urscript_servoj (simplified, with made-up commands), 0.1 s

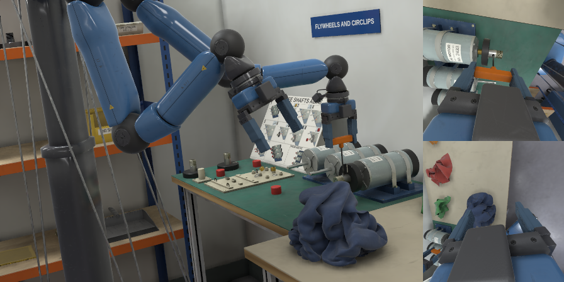R joints 12 6 125 0 -105 33, 506 -306 330, 43 -9 -90, -65 -72 -24, 94. L joints 1 38 55 0 -93 -59, 650 225 198, 0 -1 -100, -85 -53 0, 75. Torso joints 823. Camera 595 -1547 562, -19 97 -18, 98 17 -11
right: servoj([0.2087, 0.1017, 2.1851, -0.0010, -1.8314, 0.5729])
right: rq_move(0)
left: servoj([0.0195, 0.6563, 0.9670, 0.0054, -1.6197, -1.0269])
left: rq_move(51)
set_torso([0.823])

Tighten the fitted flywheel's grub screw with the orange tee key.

left: servoj([0.0193, 0.6541, 0.9708, 0.0054, -1.6208, -0.9876])
left: rq_move(78)
